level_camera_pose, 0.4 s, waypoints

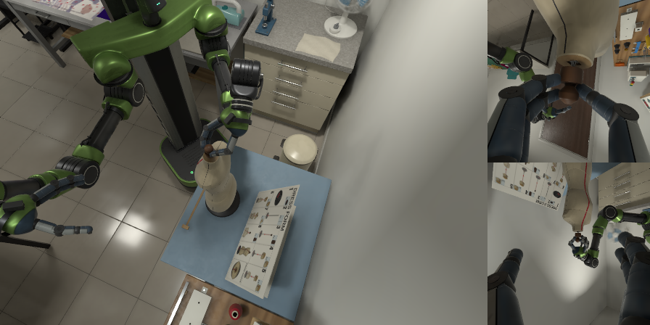R -397 593 164, 81 47 34, -43 9 90, 126, tips 0 -73 146, 12 72 147, -12 71 147. L -95 639 345, -66 60 -45, 61 8 -79, 17, tips 0 18 144, 12 -18 145, -12 -16 146. Base. Camera 1921, 1 91 42, 100 -1 0
R401648291581547534457509590126t500500500i500500500m500500500 L476660336434560455561508421017t500500500i500500500m500500500 B500500500

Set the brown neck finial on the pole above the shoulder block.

Ri500501500 L476661337434560455561508421003t500481493i500519492m500516494
